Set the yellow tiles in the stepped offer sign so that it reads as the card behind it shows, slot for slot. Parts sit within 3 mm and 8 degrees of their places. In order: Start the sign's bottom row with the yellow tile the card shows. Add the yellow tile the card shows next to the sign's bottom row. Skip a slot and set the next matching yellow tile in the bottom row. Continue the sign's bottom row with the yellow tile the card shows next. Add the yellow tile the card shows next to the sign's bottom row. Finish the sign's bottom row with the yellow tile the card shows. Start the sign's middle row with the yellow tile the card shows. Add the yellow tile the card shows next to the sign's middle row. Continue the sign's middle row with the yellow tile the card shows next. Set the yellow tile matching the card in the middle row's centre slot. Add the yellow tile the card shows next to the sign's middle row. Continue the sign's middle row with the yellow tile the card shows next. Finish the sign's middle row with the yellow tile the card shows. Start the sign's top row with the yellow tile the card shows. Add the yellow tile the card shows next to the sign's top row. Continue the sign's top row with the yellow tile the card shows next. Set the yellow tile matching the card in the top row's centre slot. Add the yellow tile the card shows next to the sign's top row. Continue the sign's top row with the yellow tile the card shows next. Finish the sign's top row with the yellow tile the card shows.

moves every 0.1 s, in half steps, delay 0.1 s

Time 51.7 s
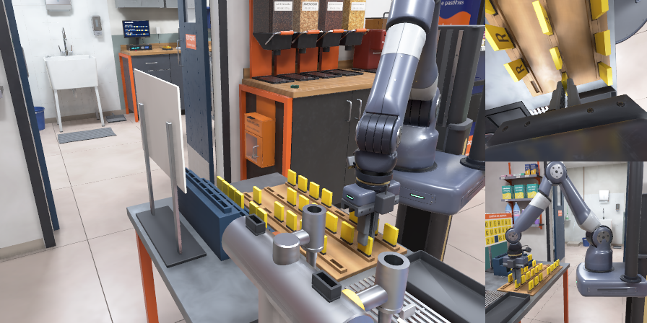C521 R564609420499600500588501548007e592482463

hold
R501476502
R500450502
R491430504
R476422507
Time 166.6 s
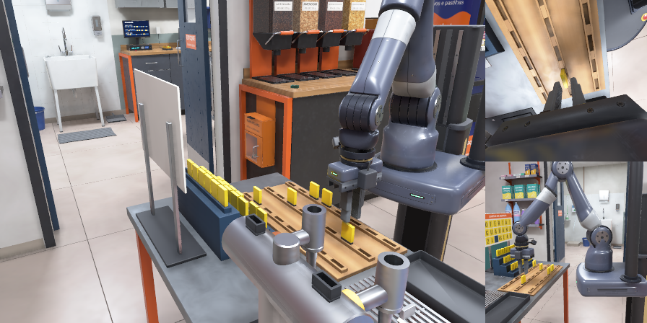C521 R559602432500600500587500549020e592477473

hold
hold
R498504500
R497508497
R498518500
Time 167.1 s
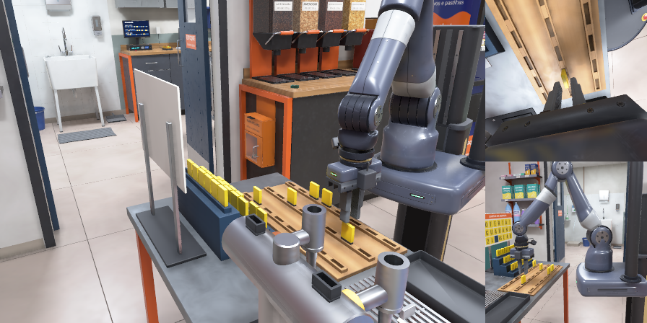C521 R559602432500600500587500549020e592477473

R500528500500502500500
R500528502
R500520502
R500510502
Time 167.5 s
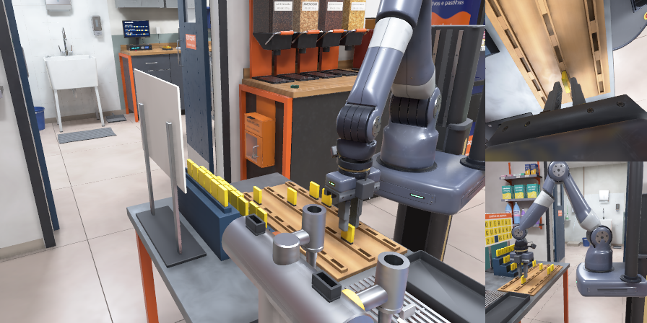C521 R558607432500600500588500548020e589480469

hold
hold
hold
R502498500500500500480
hold
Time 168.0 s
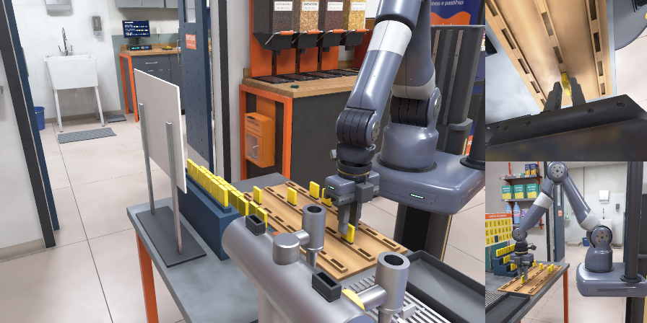C521 R558609432500600500588500548020e588480469

hold
hold
hold
hold
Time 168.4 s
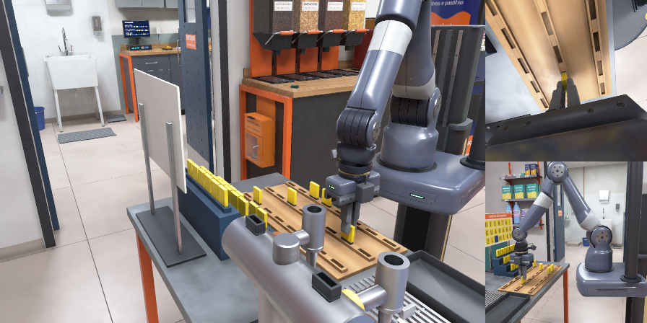C521 R558609432500600500588500548007e588480469

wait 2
R499476504
R492452506
R465444517
R439448531
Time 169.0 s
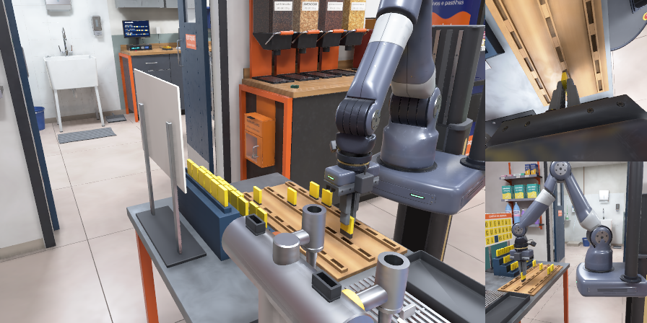C521 R558604432500600500588500548007e590478472

R423454541
R416456542
R412456543
R416456544500498502500
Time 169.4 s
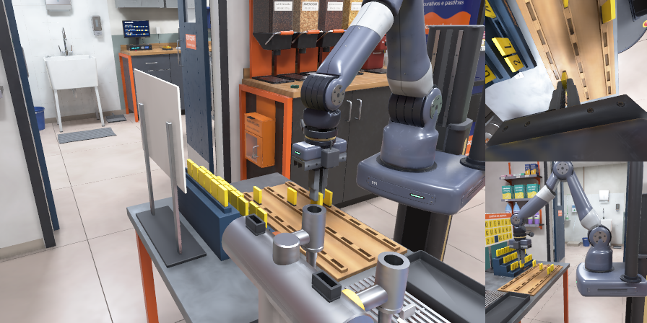C521 R542593440500600500588500548007e588476480

R416458544
R414456544
R414458544
R414458544
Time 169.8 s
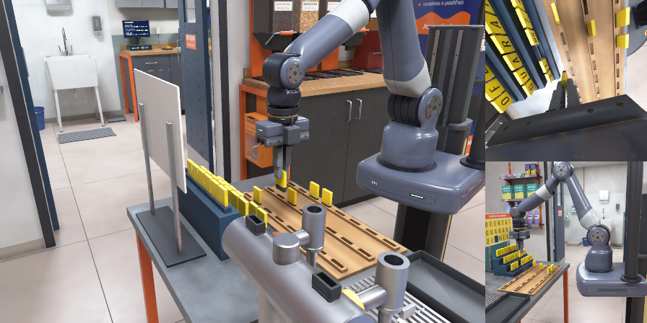C521 R521582451500600500587500549007e582476485

R414456544
R414456544
R416456544
R416458544
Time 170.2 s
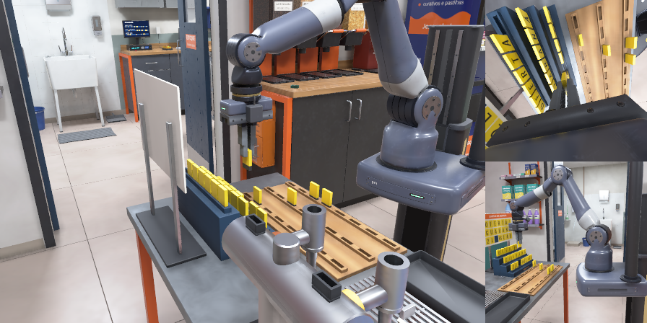C521 R504574460500600500587500549007e575479489

R414456544
R414458542
R414458544
R416462544
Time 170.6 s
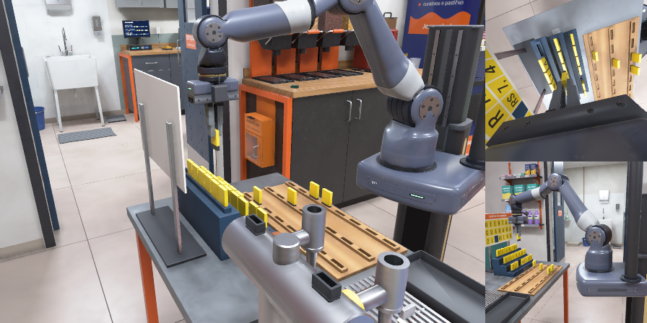C521 R485564469500600500588500548007e564486492

R419482541
R426512534
R455554518
R483582502
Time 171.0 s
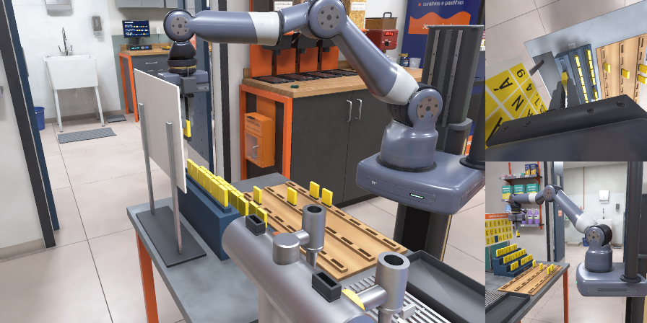C521 R467561478500600501588500548007e550499494

R499578494
R503562495
R502536499
R502520500500500502500
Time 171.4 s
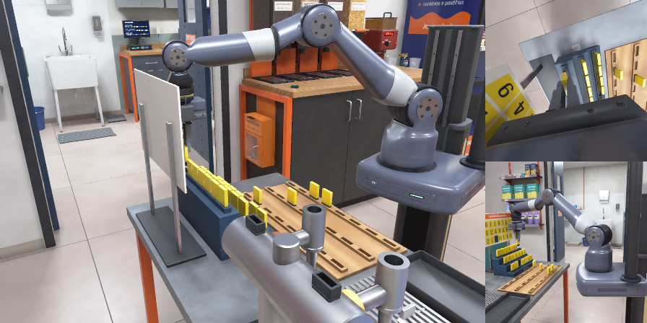C521 R465577478500600501588500548007e547504494

R502508500
hold
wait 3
R504498501
R504496499
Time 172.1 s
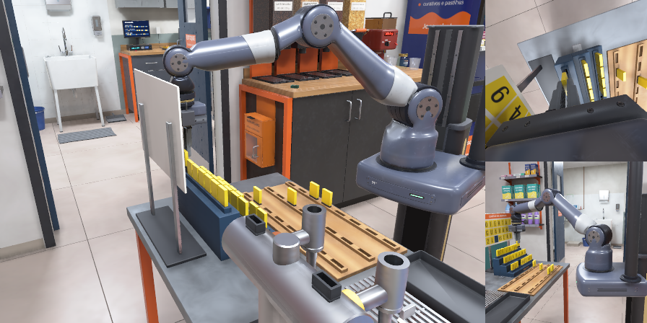C521 R465580478499600501588501548007e547504494

hold
R502498500
hold
hold
R503502503
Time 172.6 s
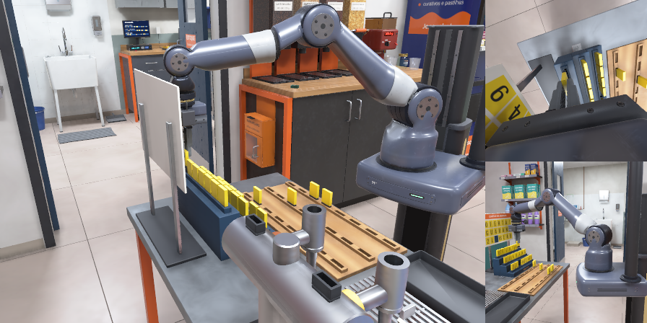C521 R465580478499600501588501548007e547504493

R503506503
R501510502
R502512500
R502514500
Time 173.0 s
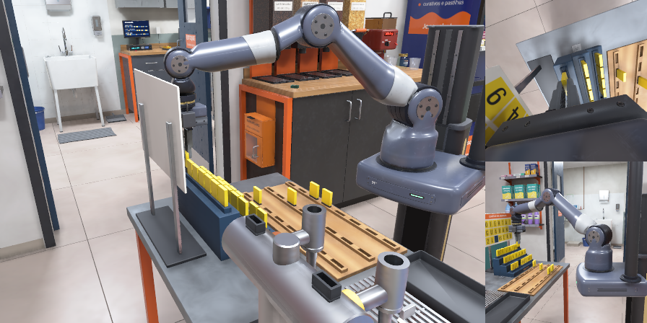C521 R465581478499600501588501548007e547504494

R502516500
R502510500
hold
hold
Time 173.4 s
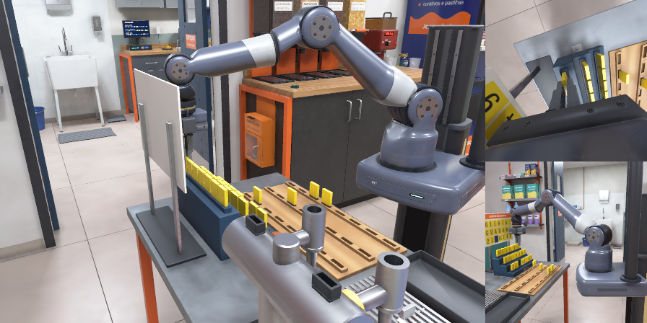C521 R465584478499600501588501548007e546505493

R502500500500500500540
R502500500500500500540
R502500500500500500539
hold
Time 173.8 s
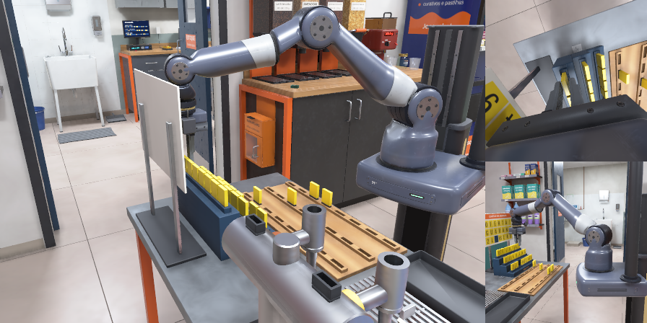C521 R465585478499600501588501548020e546505493

hold
hold
hold
hold
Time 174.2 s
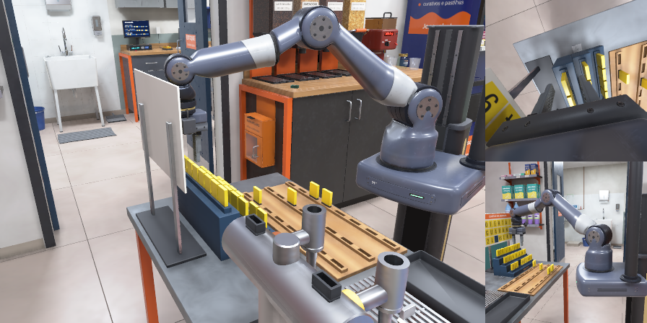C521 R465585478499600501588500548050e546505493

R502484500
R502462500
R504436501
R505416503
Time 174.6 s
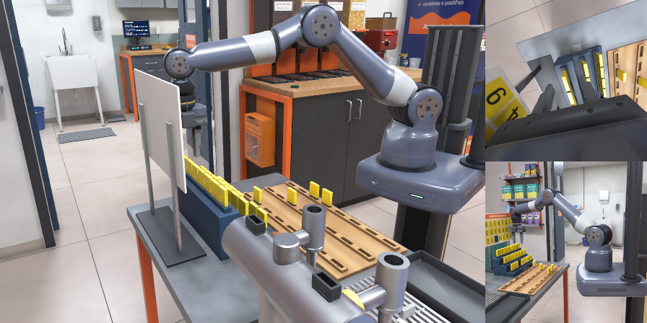C521 R465579478499600501588501548050e547504493

R527416508
R561438518
R590460527
R601478532
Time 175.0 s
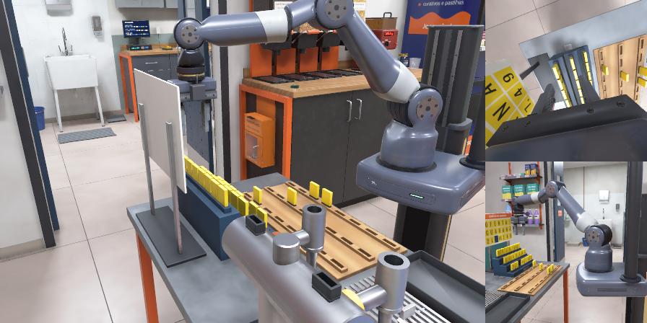C521 R471565480499600501588501548050e554494495

R603484532
R605486533
R596488529
R580490525
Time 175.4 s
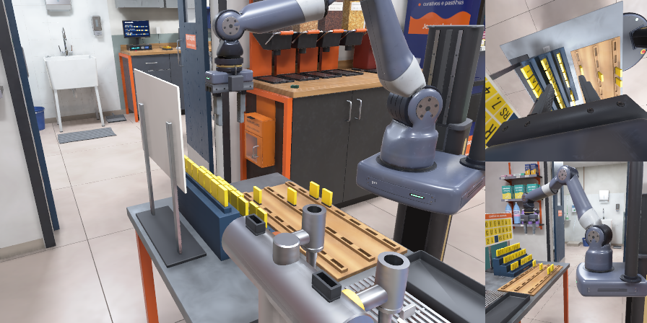C521 R496561487498600501587501548050e574478500

R561492518
R540494513
R523496507
hold
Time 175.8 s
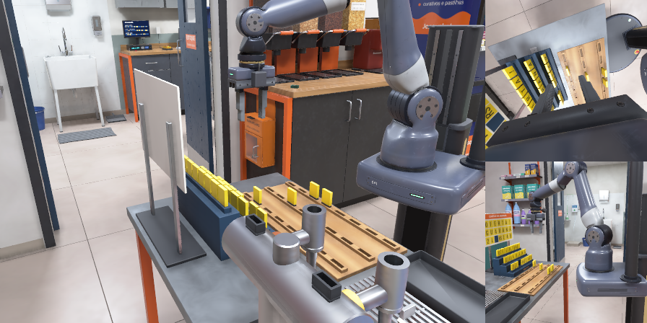C521 R507560490498600501588501548050e586472503

hold
hold
hold
hold
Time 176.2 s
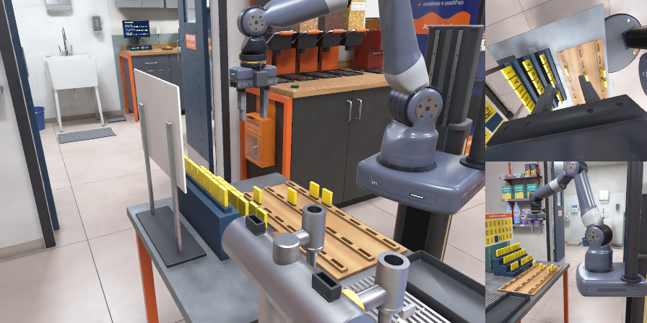C521 R508560491499600501588501548050e587471503

R500500500
hold
hold
hold
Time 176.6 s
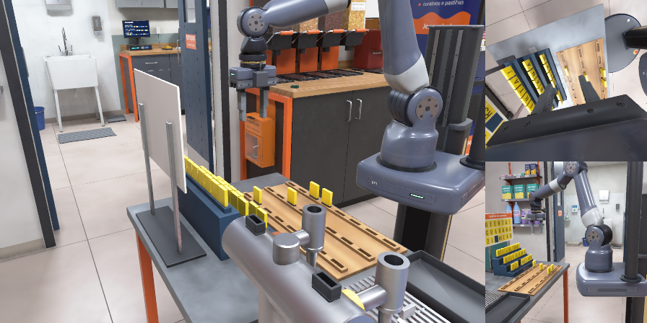C521 R508560491499600501588501548050e587471503

hold
hold
hold
hold
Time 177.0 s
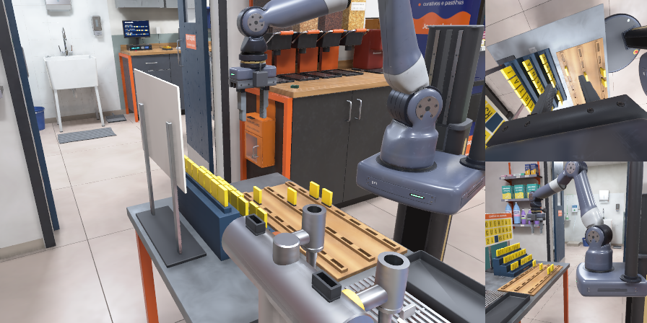C521 R508560491499600501588501548050e587471503

done
